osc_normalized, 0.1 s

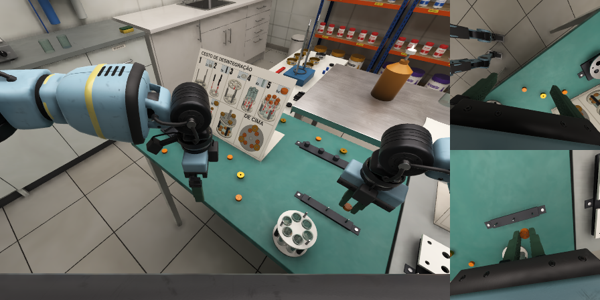R 357 -317 102, 1 0 -100, -68 -73 0, 19. L 411 59 150, 0 -1 -100, 100 -1 0, 110. Base. Head 0 47. Camera 121 0 561, 68 0 -73, 0 -100 0

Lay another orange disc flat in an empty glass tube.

[-0.068, 0.128, 0.025, -0.006, 0.012, 0.007, 1.00, 0.000, 0.000, 0.000, 0.000, 0.000, 0.000, -1.00, 0.000, 0.000, 0.000, 0.000, 0.000]
